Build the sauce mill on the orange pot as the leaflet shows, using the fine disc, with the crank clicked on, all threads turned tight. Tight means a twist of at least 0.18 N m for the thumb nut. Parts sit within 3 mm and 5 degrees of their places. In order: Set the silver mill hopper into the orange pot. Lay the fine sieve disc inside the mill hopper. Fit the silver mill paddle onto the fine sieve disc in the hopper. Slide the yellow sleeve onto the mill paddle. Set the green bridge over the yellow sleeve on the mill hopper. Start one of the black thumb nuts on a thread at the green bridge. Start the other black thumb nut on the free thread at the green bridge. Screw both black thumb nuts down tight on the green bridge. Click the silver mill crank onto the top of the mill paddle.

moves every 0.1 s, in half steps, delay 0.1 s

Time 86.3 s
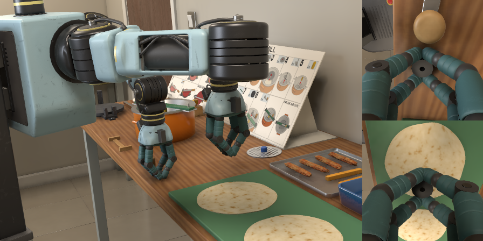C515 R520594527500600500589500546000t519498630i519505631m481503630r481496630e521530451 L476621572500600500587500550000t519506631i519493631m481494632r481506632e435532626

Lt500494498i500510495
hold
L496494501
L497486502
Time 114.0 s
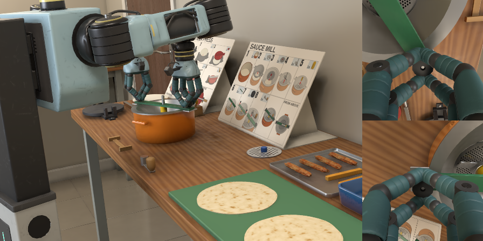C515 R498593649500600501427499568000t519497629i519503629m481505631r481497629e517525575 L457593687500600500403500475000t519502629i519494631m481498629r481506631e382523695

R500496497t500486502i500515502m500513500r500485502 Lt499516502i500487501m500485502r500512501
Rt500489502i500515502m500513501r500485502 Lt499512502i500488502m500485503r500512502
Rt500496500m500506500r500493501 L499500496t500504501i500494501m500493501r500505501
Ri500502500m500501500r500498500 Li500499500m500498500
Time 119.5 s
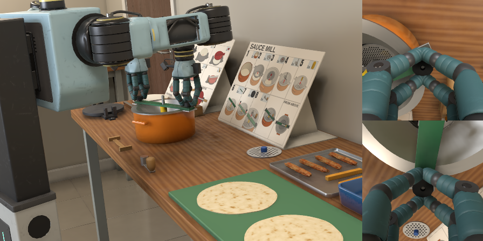C515 R498593649500600500571500570000t519495631i519506631m481505630r481498630e517530575 L457593686500600500480500598000t519502629i519496630m481497630r481504630e382520695

R499498496500642500500t499519489 L500498497502642499500
R499498496500642500500t499519490 L499498496502642499500
R500498497500642500500t499518490e498492504 L499498496500642500500i500526483e503502500
R500498497500644500500t499518489 L498498497500644500500
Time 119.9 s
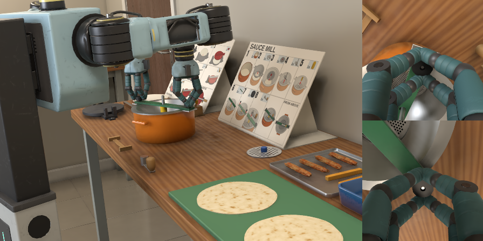C515 R498593649500600500600500508000t519497630i519504631m481505630r481498630e517530575 L457593687500600500547500588000t519501629i519495631m481497630r481504630e382520695

R500498497500644500500t499517490i500475483m500476485r500523485 L498498497500644500500
R499498496500644500500t499519489i500473482m500475484r500524484 L499498498502644499500e503502500
R499498496500642500500 L499498498502642499500
R499496496500642500500 L499498498502642499500
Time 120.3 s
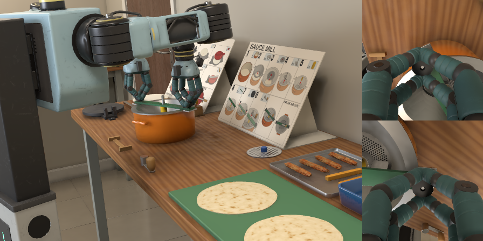C515 R498593649500600500575500434000t519497631i519504631m481505630r481498630e517528575 L457593686500600500596500527000t519501629i519495631m481497630r481504630e382521695

R499496496500642500500 L498498497500642500500
R499498496500644500500 L498498497500642500500e500500500
R499498496500644500500t500518489 L498496497500644500500
R499498496501644502500t500519489 L498496497500644500500
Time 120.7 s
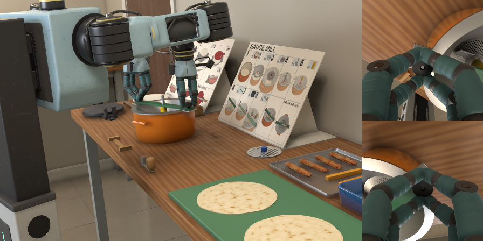C515 R498593649500600500504500400000t519497631i519504631m481505630r481498629e517528575 L457593687500600500586500450000t519502629i519495631m481497630r481504631e382522695

R500496497501642502500t499517490i500474483m500476485r500523485 L498498497502644499500
R500496497500642500500t499519489i500473482m500475484r500524484 L499498498502642499500e503500500
R500498497500642500500t499517490i500474483m500476484r500523485 L500496497502642499500
R499498496500644500500t499518489i500473482m500475483r500524484 L500496497500642500500
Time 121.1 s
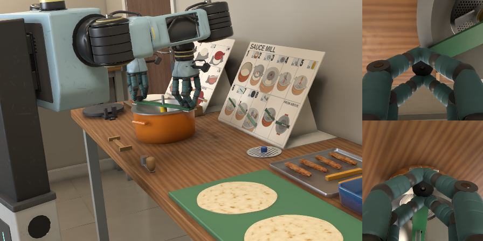C515 R498593649500600501431500427000t519497630i519505631m481505630r481498629e517527575 L457593687500600500524500403000t519501629i519495631m481497630r481504631e382522695

R499498496501644502500t499517490m500475484 L499498496500642500500
R499496496501644502500 L499498496500644500500e503502500
R499496496500642503500t499518489e496490505 L499496496500644500500
R498496497498642501500 L499496496500644500500
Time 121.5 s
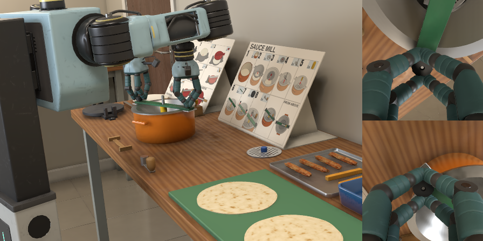C515 R498593649500600501400500509000t519496630i519505631m481506630r481499629e517526575 L457593687500600500438500421000t519501629i519495631m481498629r481504631e382522695

R499496498500630500500t499516491i500476485m500478486r500520487 L499496496500630500500t500489494i500524485m500521487r500477485
R498496497500610500500t499504497i500490493m500490494r500507495 L498498497500610500500t500499498i500511492m500507494r500490493
R498496497501578502500t500491500i500506499m500506499r500490500 L499496496500578500500t500511502i500495498m500491500r500507499e507496500
R499496496501544502500t500487501i500512501m500512501r500485502 Lt499515503i500489501m500485502r500513501
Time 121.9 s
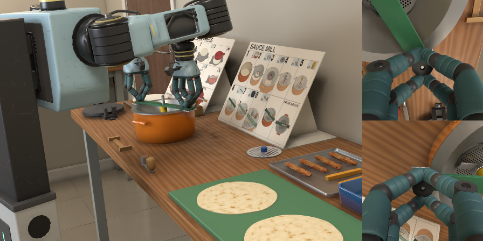C515 R498593649500600500426500567000t519496630i519505631m481505630r481498629e517525575 L457593687500600500404500474000t519502628i519494631m481497629r481504631e382523695

Ri500511501m500513502r500483503 L500496497500520500500t499516503i500485502m500484503r500515502
Ri500510501r500486502 Lt500508501
R500500497i500504500m500503500r500494500 Lt500502500i500496500m500496500r500504500
Rr500499500 Lr500500499
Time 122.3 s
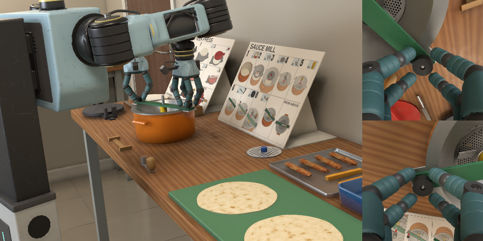C515 R498593649500600501440499580016t519483631i519516631m481517631r481483631e517524575 L457593686500600500400500493019t519518631i519483631m481483631r481517631e382522695

Rr500502500 Li500501500m500501500r500499500
hold
R499500496500484500500 L499498496502482499500
R499500496500454500500 L499498496502452499500
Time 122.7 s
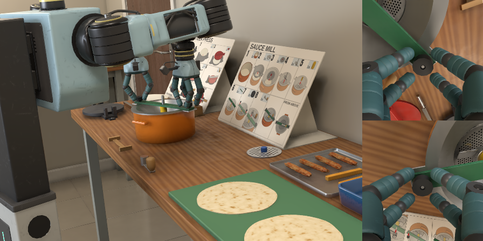C515 R498593649500600500440499580018t519483631i519517631m481517631r481482631e517524575 L457593687500600500400500493019t519517631i519482631m481482631r481517631e382522695

R499498496502418499500 L498498497500418500500
R499498498502390499500 L499498498500388500500
R499498498502372499500 L499498498500370500500e504496499
R499500498499362498500 L500498497500362500500
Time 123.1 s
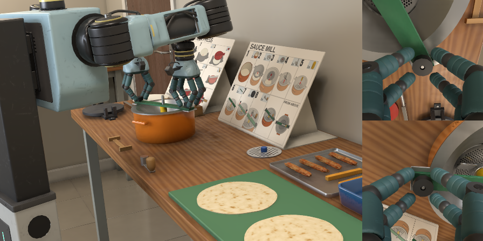C515 R498593649500600501415499553018t519483631i519517631m481517631r481483631e517525575 L457593687500600500410500457019t519517631i519483631m481483631r481517631e382522695

R499500496499358498500 L500498497500360500500
R499498496500358497500 L499498496500358500500
R499498496502358499500 L499498496500358500500e504494499
R500498497500358500500 L499498496500356500500
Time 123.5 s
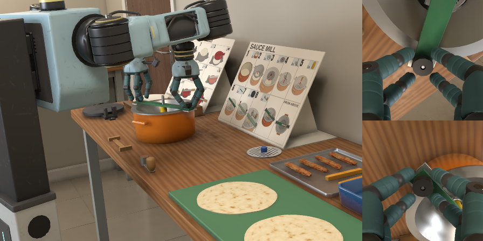C515 R498593649500600500402500478018t519483631i519517631m481517631r481483631e517526575 L457593687500600500466500406018t519517631i519483631m481483631r481517631e382522695

R500498497500358500500 L500498497500356500500
R500500497500358500500 L499498498500358500500
R498500497502358499500 L499500498500358500500
R498500497502358499500 L498498497500358500500e504494499
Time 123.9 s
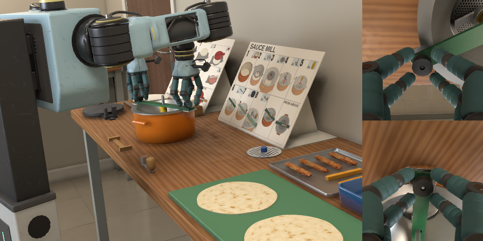C515 R498593649500600500448500415018t519483631i519517631m481517631r481483631e517528575 L457593687500600500544500410018t519517631i519483631m481483631r481517631e382522695

R499498496502358499500 L499498496500356500500
R500498497500358500500 L499498496500356500500
R500498497500356500500 L500498497500358500500
R500498497500356500500 L500498497500358500500
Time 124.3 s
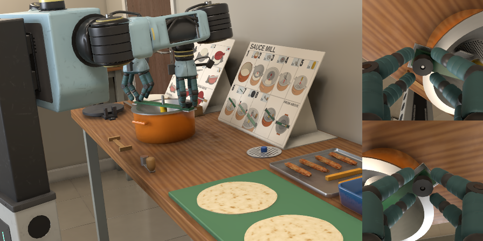C515 R498593649500600500525500403018t519483631i519517631m481517631r481483631e517528575 L457593686501600500595499469018t519517631i519483631m481483631r481517631e382521695

R499500496502356499500 L499498498498358501500e507496500
R499500496502358499500 L498500497498356501500
R499500496502358499500 L499498496498356501500
R500498497500358500500 L500498497500356500500
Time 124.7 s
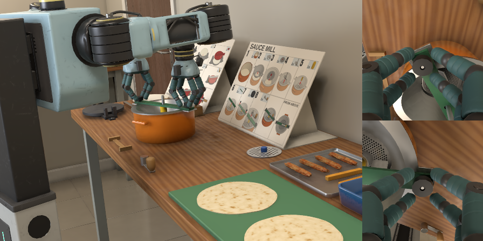C515 R498593649500600500587500451018t519483631i519517631m481517631r481483631e517529575 L457593687500600500588500547018t519517631i519483631m481483631r481517631e382521695

R500498497500358500500 L500498497501358502500e507494500
R499498498500358500500 L500500497501358502500
R499498498502358499500 L500498497500358500500
R499498498502358499500 L500498497500358500500e504494499
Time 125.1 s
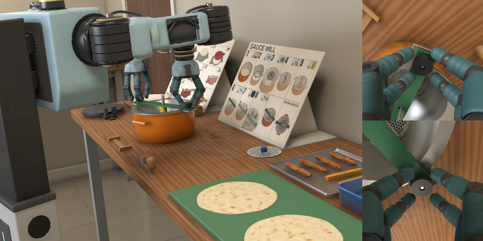C515 R498593649500600500593500537018t519483631i519517631m481517631r481483631e517530575 L457593687500600500517500598018t519517631i519483631m481483631r481517631e382520695

R499498496500358500500 L499498498500356500500
R499500496500358500500 L498498497500356500500
R499500496500370500500t500506500i500495500m500496501r500505500 L499498496500368500500t500495500i500505500m500505500r500495500
R500500497500390500500 L499498496500390500500
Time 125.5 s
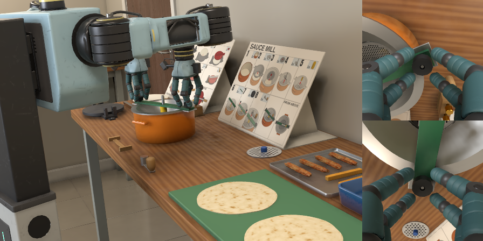C515 R498593649500600500547500588018t519483631i519517631m481517631r481483631e517530575 L457593687500600500449500586018t519517631i519483631m481483631r481517631e382520695

R500498497500422500500t500506500i500495500m500495500r500505500 L500500497500424500500t500495500i500505500m500505500r500495500e504494499
R500498497500456500500t500506500i500495500m500494500r500505500 L500500497500456500500t500495500i500505500m500505500r500495500
Rt500506500i500495500m500494500r500505500 Lt500495500i500505500m500505500r500495500
Rt500506500i500495500m500495500r500505500 Lt500495500i500505500m500505500r500495500
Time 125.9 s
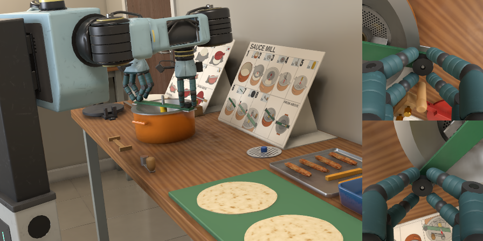C515 R498593649500600500498500600005t519490632i519512631m481512631r481488631e517531575 L457593687500600500414500551007t519511631i519488631m481488631r481512631e383519695

Ri500495500m500494500r500505500 Lt500495500i500505500m500505500r500495500
Rt500503499i500498499m500498499r500502499 Lt500499500i500501500m500501500r500499500
R500500497500504500500t500508497i500490496m500490496r500510496 L499498498500506500500t500494497i500509496m500509496r500491496
R500500497500532500500t499510494i500486493m500486493r500514493 L499498498500532500500t500489495i500516492m500516492r500484492
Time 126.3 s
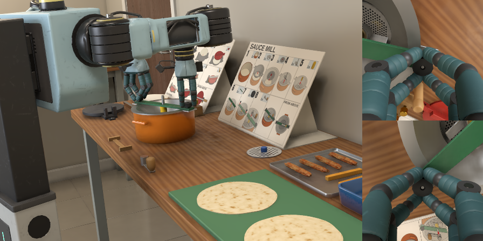C515 R498593649500600500495500600000t519494632i519508632m481507632r481492631e517531575 L457593686500600500412500548000t519507632i519492632m481493632r481508632e383519695

R500500497500564500500t499511494i500484492m500484492r500515492e500494503 L499498498500564500500t500488494i500517491m500517491r500483491
R500500497500600500500t500512493i500482491m500482491r500517491 L500498497500600500500t500487494i500518490m500519490r500482490
R499498496500624500500t500514493i500480490m500480489r500519490 L500496497500624500500i500517490r500483490
R499498496500636500500t500516492i500478488m500477487r500521488 L499496496500638500500t500488493i500520488m500519488r500481488
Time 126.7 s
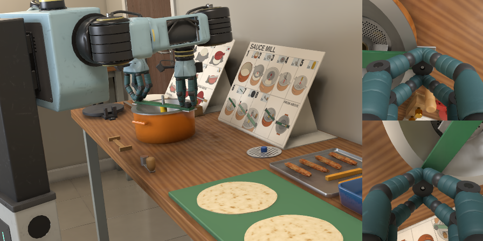C515 R498593649500600500523500597000t519495631i519506631m481506631r481495630e517530575 L457593687500600500430500571000t519503630i519496630m481497630r481503630e383519695

R499498496500642500500t499517490i500475485m500475484r500524485 L499496496500642500500t499486492i500522486m500522486r500478486
R499498496500644500500t499519489i500473483m500473482r500526483 L499496496502644499500t499484490i500525484m500524484r500476484
R499498496500646500500 L499498496502644499500e500502500
R499498496500646500500e498494501 L498498497502646499500t500485491e502498499
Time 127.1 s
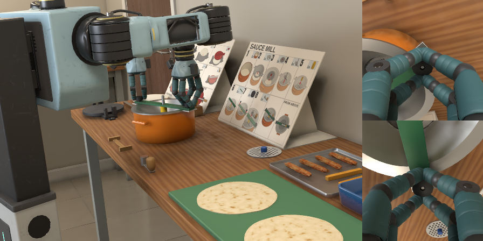C515 R498593649500600500590500544000t519497630i519504630m481504630r481497629e517530575 L457593687500600500510500599000t519502629i519496630m481497630r481503630e382520695

R499496496502646499500t500517490r500524485 L498496497500646500500
R500496497502644499500 L498496497500646500500
R500498497500644500500m500475484 L498496497500644500500
R500498497500646500500 L499498498502644499500
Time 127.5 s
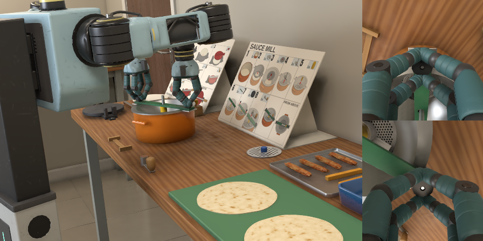C515 R498593649500600500597500474000t519497630i519504630m481504630r481497629e517529575 L457593687500600500573500568000t519502629i519495631m481497630r481503630e382520695

R499498496500646500500 L499498498502644499500t499486492e503500500
R499498496500646500500t499518489 L499498498502646499500
R499498496500646500500 L498498497500646500500
R499496496500646500500m500475483 L498498497500646500500
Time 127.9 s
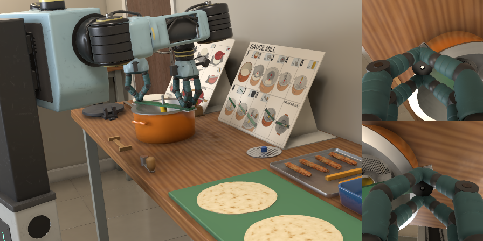C515 R498593649500600500538500408000t519497630i519504630m481504630r481497629e517528575 L457593687500600500599500484000t519501629i519495631m481497630r481504630e382521695

R499496496500644500500 L498496497500646500500e500500500
R499498496500644500500 L498496497500646500500
R500498497500644500500 L499496496500644500500
R500498497500646500500t499518490 L499498496500644500500
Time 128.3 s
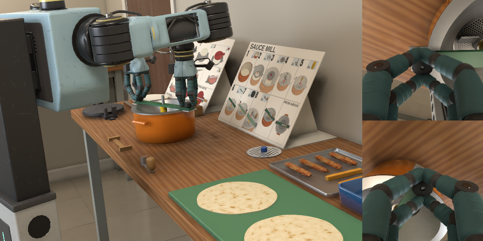C515 R498593649500600500469500405000t519496630i519504630m481504630r481497630e517528575 L457593687500600500564500423000t519501628i519495631m481497630r481504630e382521695

R499496496500646500500t499518490 L499498498500644500500e503500500
R499496496501646502500 L499498498500646500500
R499498496501642502500 L499498498500642500500
R500498497500622500500t499516491i500478487m500477486r500520488e497490502 L499498496500624500500t499491496i500521488m500517490r500480489
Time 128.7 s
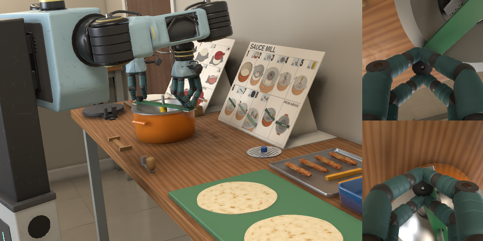C515 R498593649500600500409500458000t519496631i519504630m481505631r481498630e517527575 L457593687500600500488500401000t519501628i519493632m481497630r481505631e382522695

R500498497500598500500t499514493i500482490m500480489r500515491 L499498496500598500500t499492496m500516491r500480489
R500498497500562500500t500515492i500481489m500478488r500517490 L499498496500562500500
Rt500517491i500478487m500475485r500519488 Lt499491495i500526485m500519488r500476486
Rt500519489i500476484m500472482r500522485 Lt499492496i500525486m500518489r500478487
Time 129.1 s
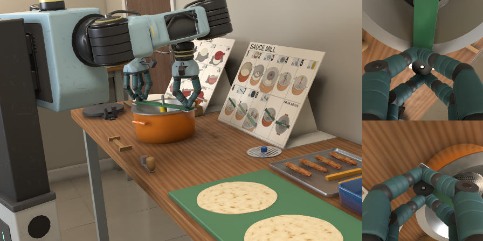C515 R498593649500600500401500516000t519495631i519505630m481507632r481498629e517526575 L457593687500600500434500425000t519500628i519491632m481497630r481507631e382522695

R500500497500496500500t499520488i500475483m500470481 L500498497500496500500t499491495i500526485m500519488r500476486
hold
Rr500523485
hold
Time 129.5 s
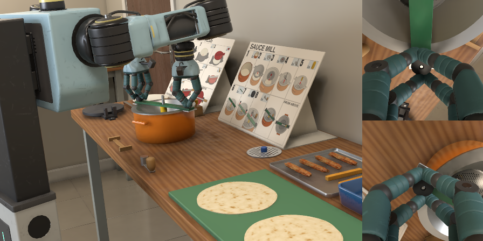C515 R498593649500600500402500518000t519495631i519505630m481507632r481498629e517526575 L457593687500600500433500426000t519500628i519491632m481497630r481507631e382523695

Rt500519489
Ri500476484m500472482r500521485 Lt499492496i500525486m500518489r500477487
Rt500510494i500486491m500482489r500512492 Lt499499499i500516491m500509494r500487492
Rt499496499i500502498m500499497r500495499 Lt499510502i500501497m500495500r500501498
Rt499488500i500512501m500509500r500486502 Lt499516503i500493499m500487501r500509500
Rm500509500 Lt499515503i500493499m500486502r500509500
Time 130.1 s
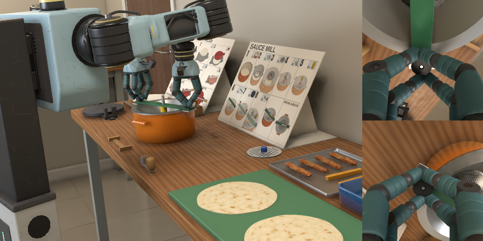C515 R498593649500600500402500518000t519492630i519505629m481508631r481496628e517526575 L457593687500600500433500426000t519504628i519490631m481495629r481509631e382523695

Ri500513503r500488503 Lt500509502i500494500m500486502
Ri500509501m500505500r500494501 Li500496499m500488502
Ri500503500m500502500 Lm500489501
R500498497500492500500t500492500i500508500m500509500r500491500 L500498497500492500500t500508500i500492499m500483501r500508500
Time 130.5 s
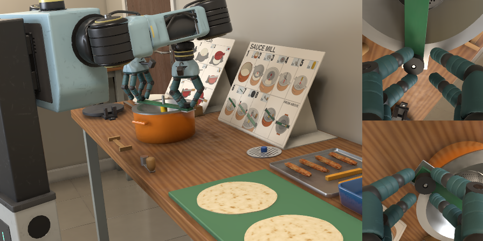C515 R498593649500600500402500518019t518483631i519519631m481517631r481483631e517526575 L457593687500600500433500426020t518517631i519480631m481484630r481517631e382523695

R499498496500472500500t500490500i500510500m500510500r500490500 L500498497500466500500t500510499i500489499m500479500r500510500
R500498497500446500500i500510500 L499498498500434500500t500508500i500489499m500481500
R498500497500420500500i500504500 L499500498500404500500t500504500i500495500m500496500
R496498498502402499500 L498498497500384500500i500501500m500505500
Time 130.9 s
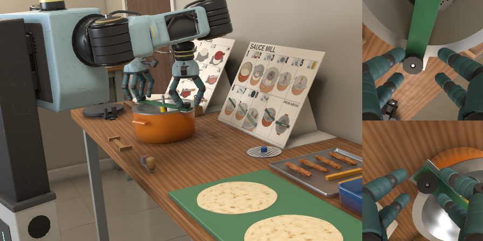C515 R499593649500600500400500500038t518474631i519528631m481526631r481474631e517526575 L457593687500600500451500413039t518526631i519471630m481465631r481526631e382523695

R492500499502394499500i500499500 L499498496500374500500i500503501m500508501e504494499
R488500501502390499500 L499498496501370502500m500506500
R485500503500390500500 L500498497501368502500m500503500
R482500505500394500500 L499500498501366502500
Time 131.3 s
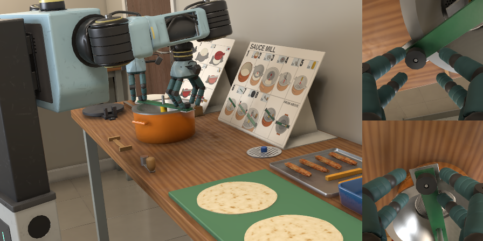C515 R497593649500600501422500438038t518473631i519527631m481527631r481473631e517527576 L457593687500600500528500404038t518527631i519473631m481472631r481527631e382522695

R482500505500410500500 L499500498502366499500
R482502505500430500500 L498500497502366499500e504494499
R488500501500458500500 L499498496502368499500
L499498496500368500500
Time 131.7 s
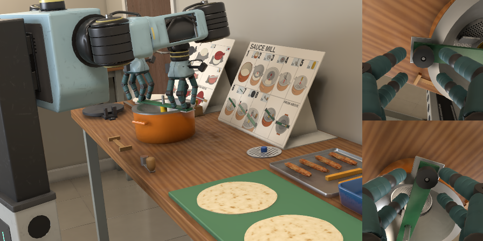C515 R494593651500600500453500412038t518473631i519527631m481527631r481473631e516528577 L457593687500600500581500441038t518527631i519473631m481472631r481527631e382522695

L500498497500368500500
L502498496500368500500
L505498494500366500500
L510500490500366500500e517494500
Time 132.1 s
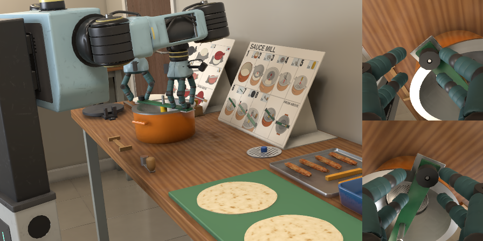C515 R494593651500600500458500409038t518473631i519527631m481527631r481473631e515528577 L457593686500600500598500520038t518527631i519473631m481472631r481527631e382522695

L515500490500366500500e522488499
L516500488500374500500
L517500490500392500500
L515500490500418500500
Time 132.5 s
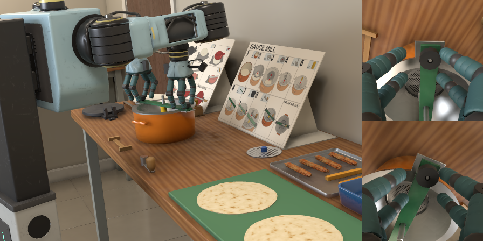C515 R494593651500600500458500409038t518473631i519527631m481527631r481473631e515528577 L459593685500600500566500575039t518528631i519473631m481472631r481527631e385521695

L509500491500450500500
hold
hold
Lt500498500
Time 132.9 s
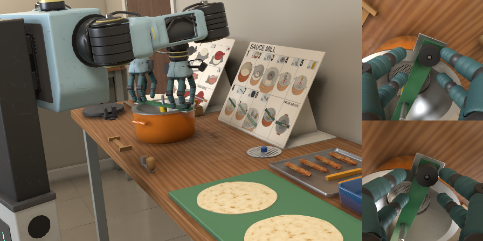C515 R494593651500600500458500409038t518473631i519527631m481527631r481473631e515528577 L461593685500600500542500591039t518528631i519473631m481472631r481527631e387521695

hold
hold
hold
R497500495502490499500t500501500i500499500m500499500r500501500 L503500500500490500500i500501500m500501500r500499500
R494500492502480499500t500503500i500494499m500495499r500506499 L506500505500480500500t500498500
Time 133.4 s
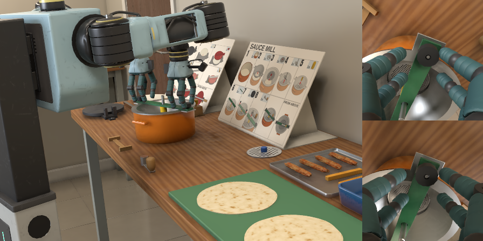C515 R494593651500600500458500409038t518473631i519527631m481527631r481473631e515528577 L461593685500600500542500591038t518527631i519473631m481472631r481527631e387521695

R494498487502472499500t500501500i500499500m500499500r500501500 L510500507500472500500
R494498487499470498500 L511500509500470500500t500500499m500501500
R495498489 Lt500501500
R497500492500488500500 L504500502500488500500
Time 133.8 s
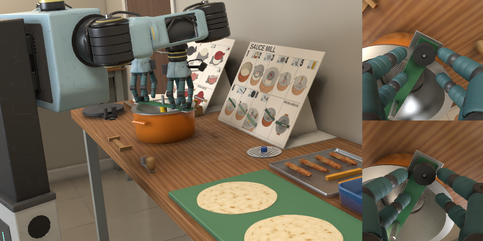C515 R493593649501600500472501404035t518475631i519525631m481525631r481475631e516528577 L462593686500600500528500596035t518525631i519474631m481473631r481526631e388521695

hold
Rt500505500i500495500m500495500r500505500 Lt500495500i500505500m500505500r500495500
R500498497500500500500
Rt500505500i500495500r500505500 Lt500495500i500505500m500505500r500495500
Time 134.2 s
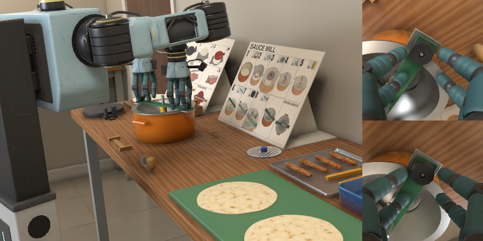C515 R493594649500600501475501403033t518476631i519525631m481525631r481475631e516528576 L463594687500600500525500597034t518525631i519475631m481475631r481525631e388521695

Rt500505500i500495500m500495500r500505500 Lt500495500i500505500m500505500r500495500
Rt500505500i500495500r500505500 Lt500495500i500505500m500505500r500495500
Rt500502500i500499500m500495500r500505500 Lt500495500i500500499m500505500r500495500
Rt500499500m500495500r500505500 Lt500500499i500500499m500505500r500495500
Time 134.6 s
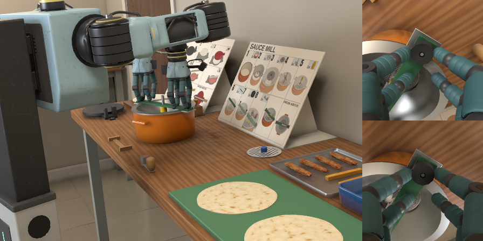C515 R493593649501600500475500403023t518481631i519520632m481519631r481482631e516528576 L463594687500600500525500597024t518519631i519479632m481481631r481519631e389521695

Rm500495500r500505500 Lt500501499m500505500r500495500
Rm500495500r500505500 Lm500505500r500495500
Rm500495500r500505500 Lm500505500r500495500
Rm500495500r500505500 Lm500505500r500495500
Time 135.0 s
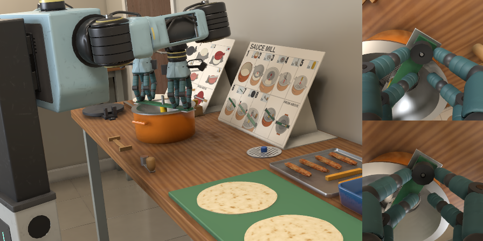C515 R493593649501600500475500403024t518480631i519521632m481513631r481487631e516528576 L463594687500600500525500597026t518520631i519478631m481487631r481513631e389521695

Rm500495500r500505500 Li500500501m500505500r500495500
Rm500495500r500505500 Lm500505500r500495500
Rm500495500r500504500 Lm500505500r500495500
Rt500508498i500487496m500490496r500510495 Lt500487495i500521492m500518490r500482490
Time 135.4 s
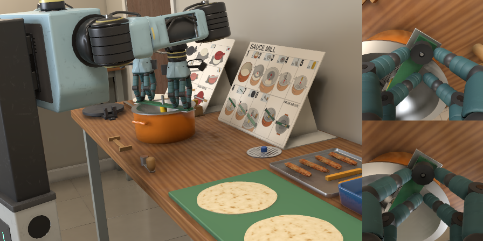C515 R493593649501600500475500403024t518480631i519521632m481507631r481493632e516528577 L463594687500600500525500597026t518520631i519478632m481493631r481507631e388521695

Rt500521490i500467483m500472481r500529480 Lt500474487i500540477m500535473r500465473
Rt500532481i500454467m500460463r500541462 Lt500466479i500549462m500543457r500457457
Rt500533479i500453462m500458458r500542458 Lt500468480m500542458r500458458
Rt501533480i500452462r500542458 Lt500469482
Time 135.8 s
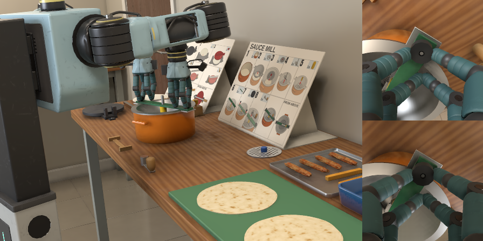C515 R493594649500600500475500403018t518484630i519518631m481505630r481496630e516528577 L463594687500600500525500597018t518516629i519481631m481495630r481504630e389521695

Rm500459459
hold
Rt500532480
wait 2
R502498499500516500500 L495496493503516500500
